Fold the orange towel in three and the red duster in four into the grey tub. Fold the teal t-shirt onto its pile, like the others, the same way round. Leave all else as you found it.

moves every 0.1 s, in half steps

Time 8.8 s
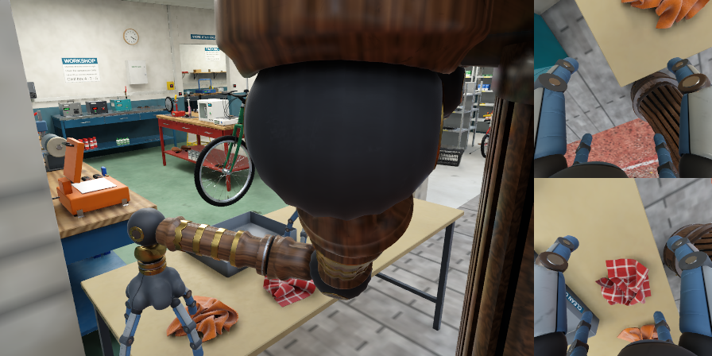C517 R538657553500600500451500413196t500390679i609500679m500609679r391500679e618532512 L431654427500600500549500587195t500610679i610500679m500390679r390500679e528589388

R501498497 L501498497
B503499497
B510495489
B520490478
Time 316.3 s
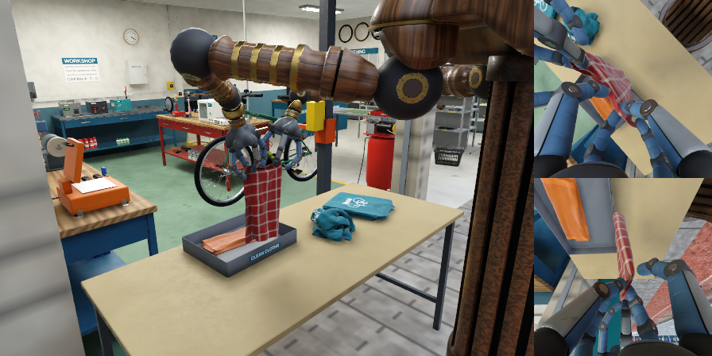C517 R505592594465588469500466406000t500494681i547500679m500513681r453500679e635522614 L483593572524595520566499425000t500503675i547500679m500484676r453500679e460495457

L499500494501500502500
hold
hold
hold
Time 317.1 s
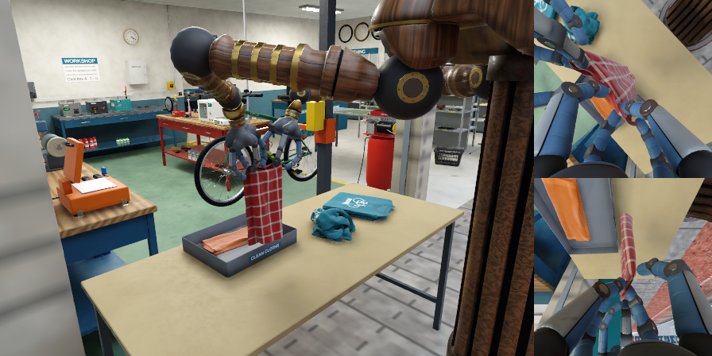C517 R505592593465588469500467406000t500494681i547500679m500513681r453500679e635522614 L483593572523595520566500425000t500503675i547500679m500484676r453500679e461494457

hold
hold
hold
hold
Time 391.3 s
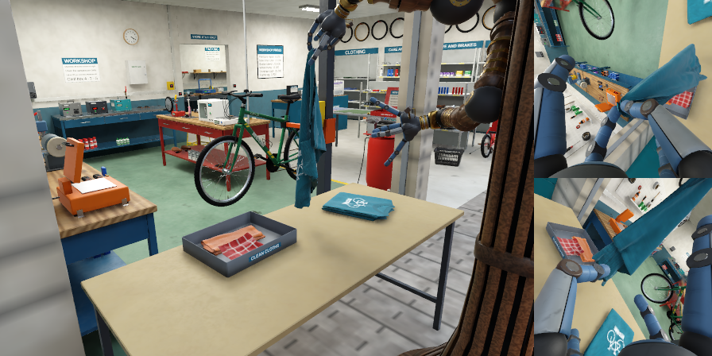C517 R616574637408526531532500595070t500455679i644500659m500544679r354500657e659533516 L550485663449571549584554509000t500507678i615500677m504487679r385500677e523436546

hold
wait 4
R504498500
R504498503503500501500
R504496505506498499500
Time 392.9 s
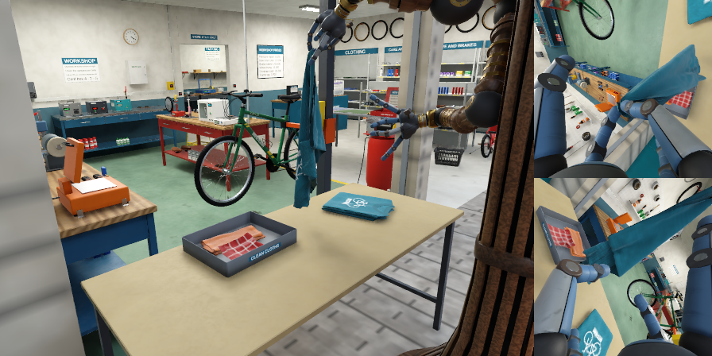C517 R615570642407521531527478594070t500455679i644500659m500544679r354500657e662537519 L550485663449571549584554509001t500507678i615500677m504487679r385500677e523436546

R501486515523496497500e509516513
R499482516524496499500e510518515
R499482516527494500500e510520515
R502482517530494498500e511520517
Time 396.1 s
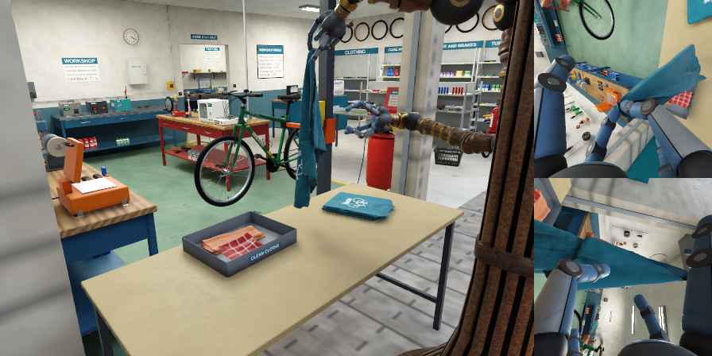C517 R589561652400494503506418556070t500455679i644500659m500544679r354500657e712573560 L550485663449571549584554509000t500507678i615500677m504487679r385500677e523436546

R457534459496492491500e516504523
R458534456496494491500e513506522
R460534455496494491500e513504522
R463536456494496492500e512504521
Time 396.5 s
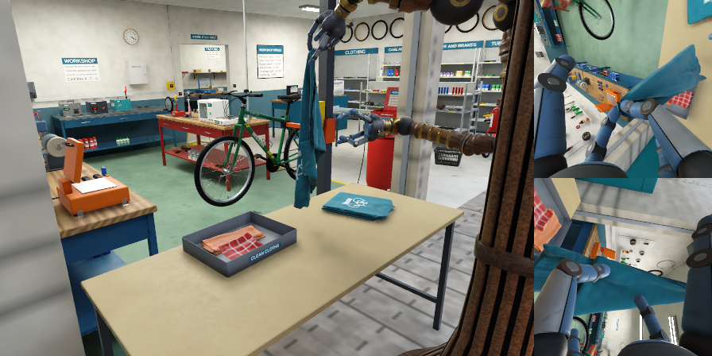C517 R578569643400501497498420560070t500455679i644500659m500544679r354500657e716574564 L550485663449571549584554509001t500507678i615500677m504487679r385500677e523436546

R465538461493500490500e511502519
R472542469492506488500e514502511
R485544483490516489500e520498499
R501542502487528491500e526496485
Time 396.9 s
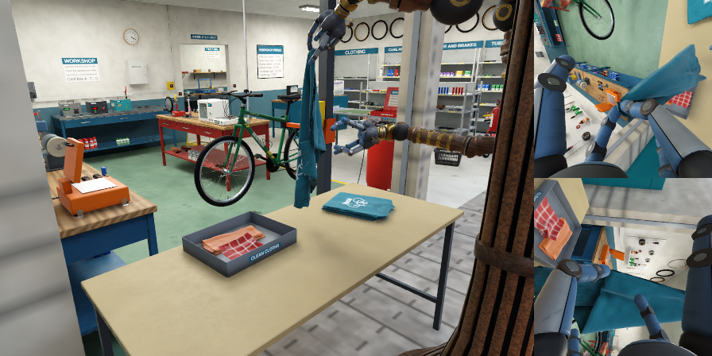C517 R572579637400508502495424565070t500455679i644500659m500544679r354500657e720574565 L550485663449571549584554509000t500507678i615500677m504487679r385500677e523436546

R515526517485536496500e525494479
R520506523485538505500e523494478 L505498497
R521488525482536513500e518494482
R515476522480534519500e514496487
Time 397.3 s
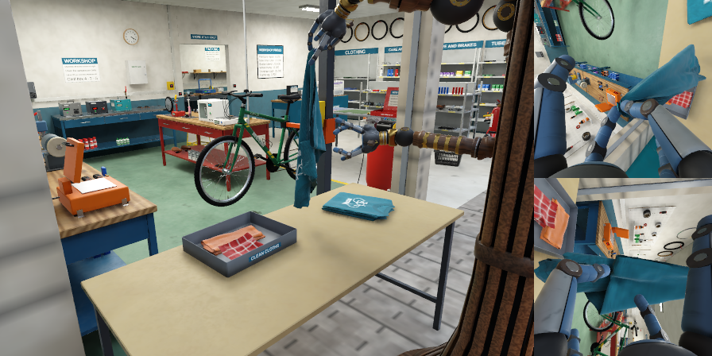C517 R575582642404507527516433573070t500455679i644500659m500544679r354500657e726572560 L550485663449571549584554509000t500507678i615500677m504487679r385500677e523436546

R508466516476530523500e505498493
R502460508474528528500e502500499
R496456500471524532500e498502505
R489458492468520534500
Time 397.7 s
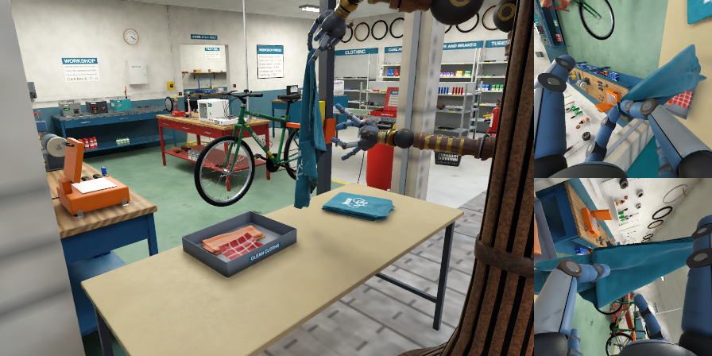C517 R575573645411496546543455579070t500455679i644500659m500544679r354500657e727572558 L550485663449571549584554509000t500507678i615500677m504487679r385500677e523436546

R488460490466520535500
R488466490467518532500
R490472489468516529500
R494480492468518527500e484506521
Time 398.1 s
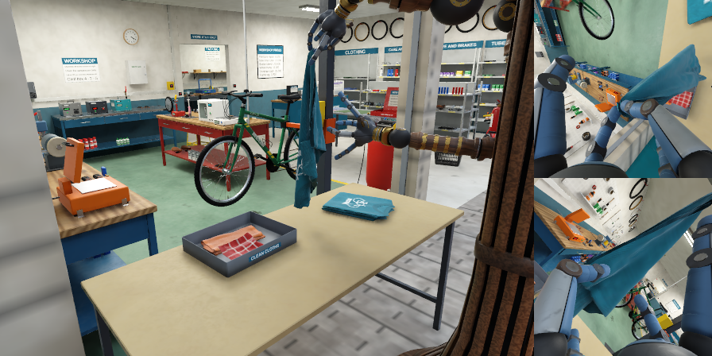C517 R572566644421490560561490579070t500455679i644500659m500544679r354500657e725573561 L550485663449571549584554509000t500507678i615500677m504487679r385500677e523436546

R500484496473518522500e484506526
R507486501478518518500e483506524
R515488508480522514500e482506522
R520486513486522512500e481504525
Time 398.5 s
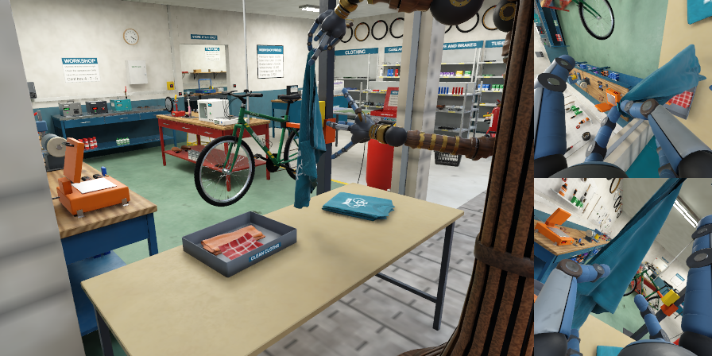C517 R573563645432491573572514568070t500455679i644500659m500545679r354500657e722574566 L550485663449571549584554509000t500507678i615500677m504487679r385500677e523436546

R524488517488524508500e481504525
R528488520491524504500e480504523
R531488523493524504500e480506523
R533492522494524501500e481504525
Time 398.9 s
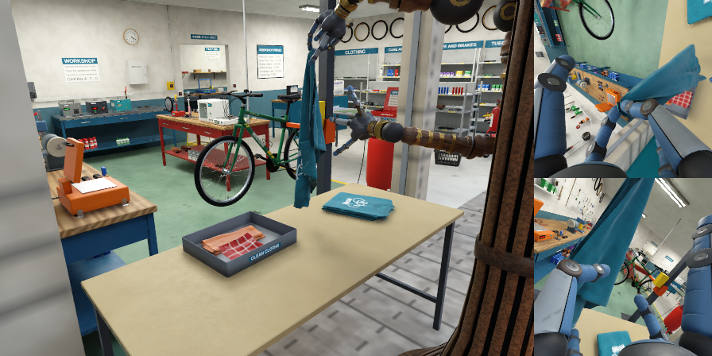C517 R579561650446495584582522553070t500455679i644500659m500544679r354500657e719574570 L550485663449571549584554509000t500507678i615500677m504487679r385500677e523436546

R535494521496524497500e479504526
R534496519496524497500e478504524
R535502516496524495500e478504524
R530504512496522495500e478502524
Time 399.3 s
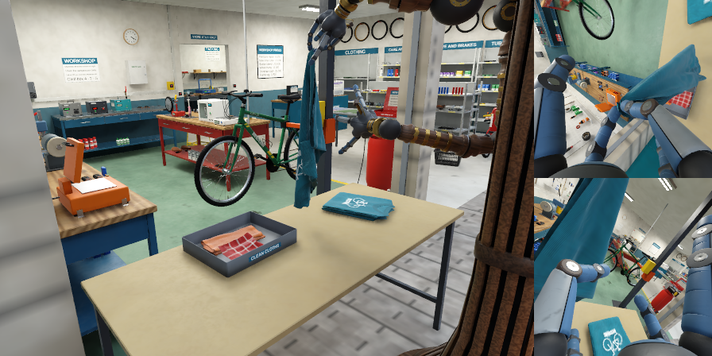C517 R587561654462499593590521537070t500455679i644500659m500545679r354500657e716575574 L550485663449571549584554509000t500507678i615500677m504487679r385500677e523436546

R529506508493520495500e478502524
R526510507492520493500e478502524
R524512504492518493500e477502522
R523516502492516493500e479500521
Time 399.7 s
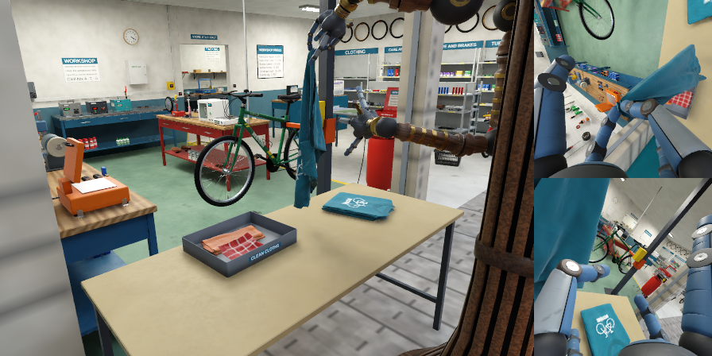C517 R593564656476505597596518523070t500455679i644500659m500545679r354500657e713575577 L550485663449571549584554509000t500507678i615500677m504487679r385500677e523436546

R520518499491514491500
R519518497491514491500
R517518494491512491500
R514516493491510491500
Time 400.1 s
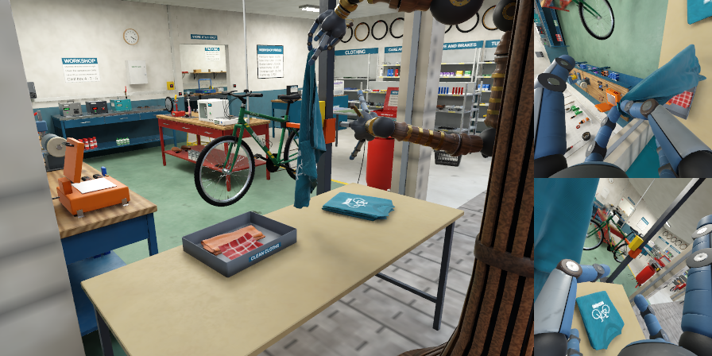C517 R596568656486513598598512513070t500455679i644500659m500544679r354500657e710575580 L550485663449571549584554509000t500507678i615500677m504487679r385500677e523436546

R512516492492510493500
R512516492492510493500
R512516492492508493500
R512512492492508493500
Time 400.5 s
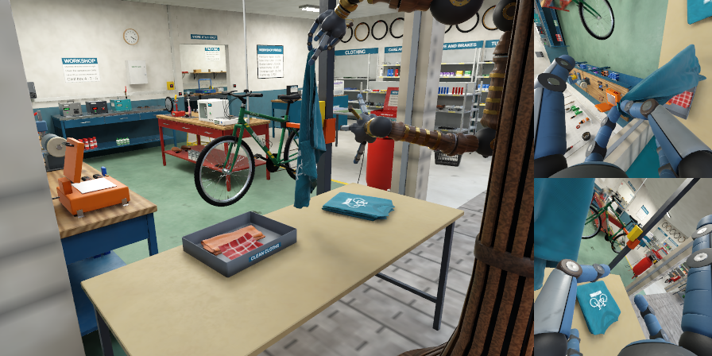C517 R599572654493519598600507505070t500455679i644500659m500544679r354500657e707575582 L550485663449571549584554509000t500507678i615500677m504487679r385500677e523436546

R511512490495506494500
R509510491495506494500
R508508494495506494500
R508506494496504495500
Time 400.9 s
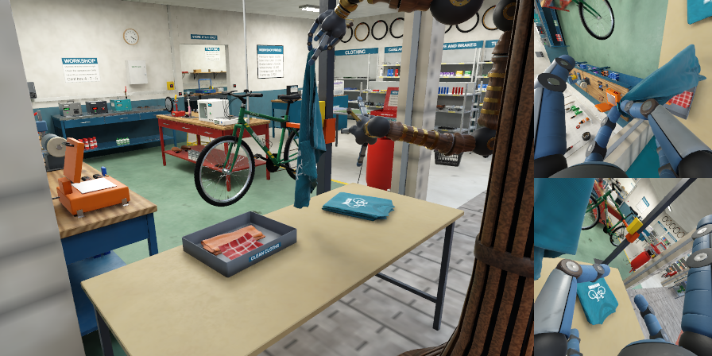C517 R600575652499523597600502501070t500455679i644500659m500544679r354500657e704575584 L550485663449571549584554509000t500507678i615500677m504487679r385500677e523436546

R508506494496502497500
R506504495497502499500
R505502497497502499500
hold
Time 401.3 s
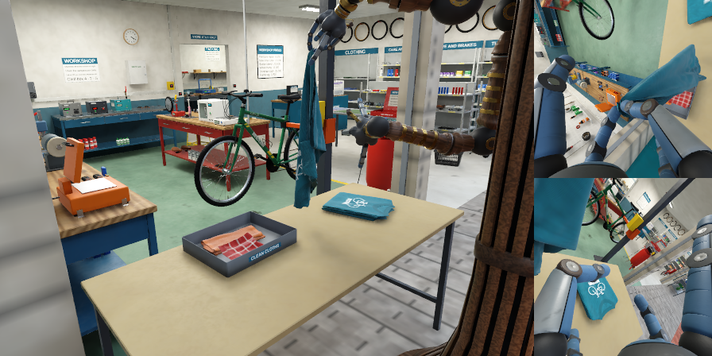C517 R601576651501526597600500499070t500455679i644500659m500544679r354500657e704575585 L550485663449571549584554509000t500507678i615500677m504487679r385500677e523436546

hold
L515498513
L527498527498498501500
R504500500 L540498541e527494556
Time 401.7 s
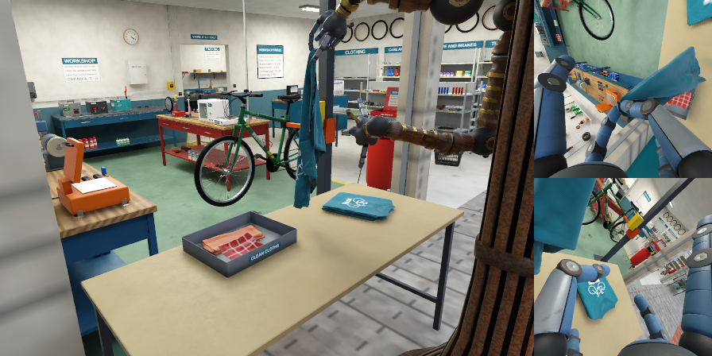C517 R601576651501526597600500499070t500455679i644500659m500544679r354500657e704575585 L552485665449571549584554509000t500507678i615500677m504487679r385500677e524436550

L552498550499500503500
L554498551497500504500
L553498550e540502567
L552496548499498503500e542498564
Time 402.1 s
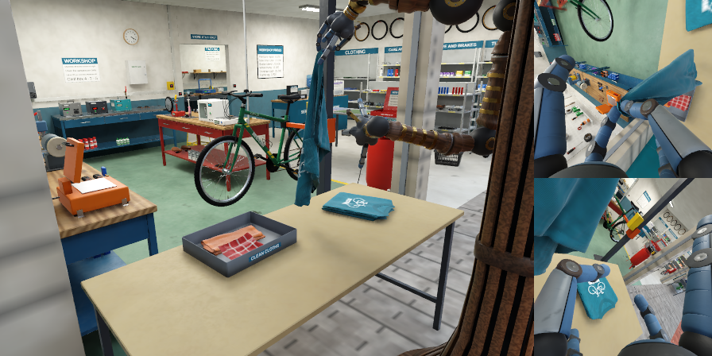C517 R601577651501526597600500499070t500455679i644500659m500544679r354500657e704575585 L563486677448571547583555509000t500507678i615500677m504487679r385500677e533435565

L553496545e544500563
L555498544e544502558
L555498544501500502500e545504556
L554498542e546506553
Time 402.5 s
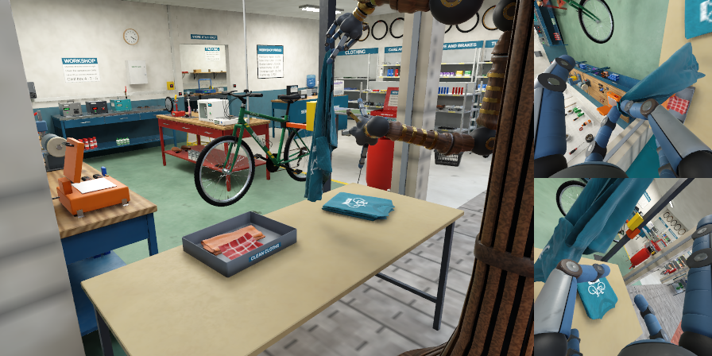C517 R601577651501526597600500499070t500455679i644500659m500544679r354500657e704575585 L574485688446571546582556509000t500507678i615500677m504487679r385500677e543435578

L556498542e547506550
L558496541e549506550
L558496541e551508549
L557498539e548510543
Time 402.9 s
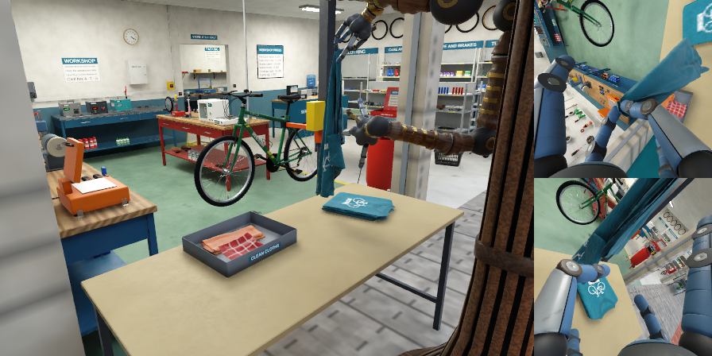C517 R601577651501526597600500499070t500455679i644500659m500544679r354500657e704575585 L586485698446571546582557509000t500507678i615500677m504487679r385500677e554435589

L556498537e549508541
L553498532e550504538
L547498528
L537496522
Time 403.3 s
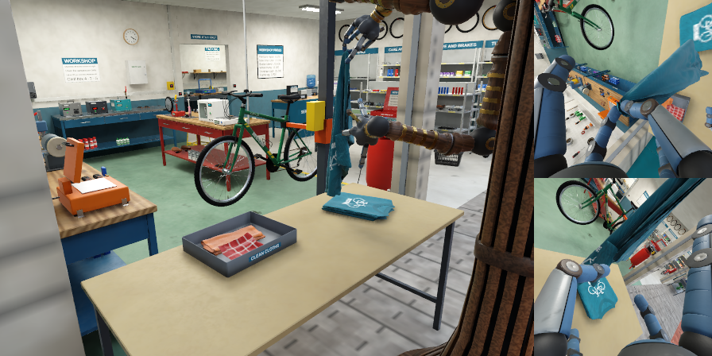C517 R601577651501526597600500499070t500455679i644500659m500544679r354500657e704575585 L598486706446571546582557509000t500507678i615500677m504487679r385500677e565436597

L526496512
L513496503
hold
hold
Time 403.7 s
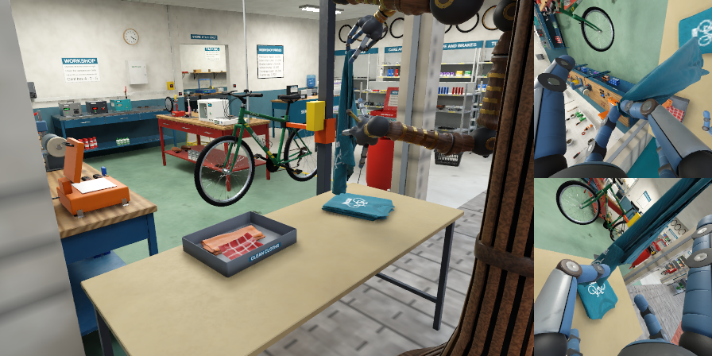C517 R601577652501526597600500499070t500455679i644500659m500544679r354500657e704575585 L601485708446571546582557509001t500507678i615500677m504487679r385500677e568437599

hold
hold
hold
hold
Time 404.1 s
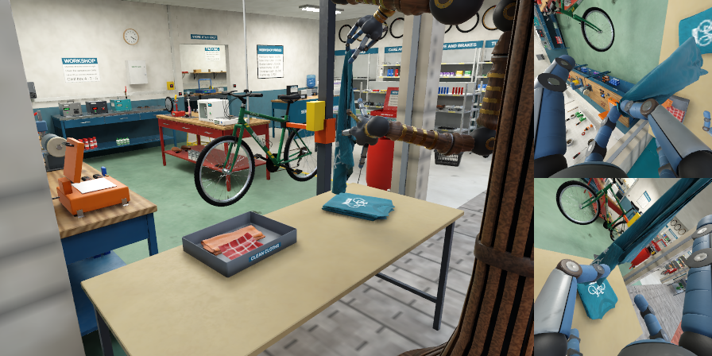C517 R601577651501526597600500499070t500455679i644500659m500544679r354500657e704575585 L601485708446571546582557509000t500507678i615500677m504487679r385500677e568437599

L503498496
hold
hold
hold
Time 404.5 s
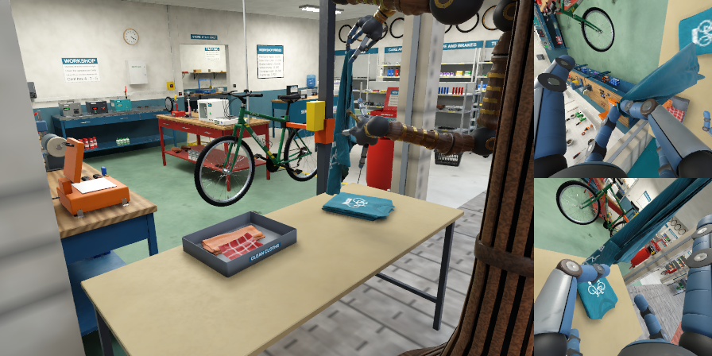C517 R601577651501526597600500499070t500455679i644500659m500544679r354500657e704575585 L601486708446571546582557509000t500507678i615500677m504487679r385500677e568437599

hold
hold
hold
hold
